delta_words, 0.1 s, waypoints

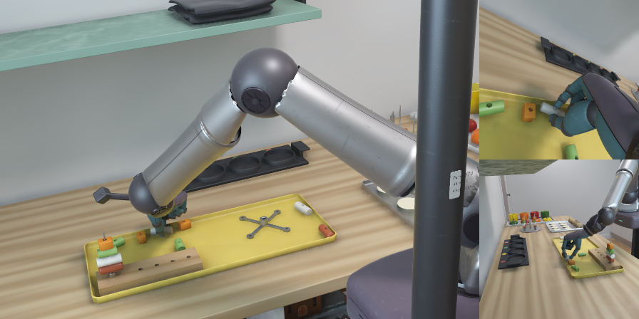R -227 652 1120, -8 96 26, 9 -26 96, 3, tips 15 34 124, 16 60 125, 7 44 69, -10 41 61, -21 40 55. Base. Camera 1498, -4 41 91, 100 9 0

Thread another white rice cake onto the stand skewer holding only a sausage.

R right 14 up 55 away 15 tipaway 0 close 3t501503499i500497499m500500500r500500500l501499501 B500500500
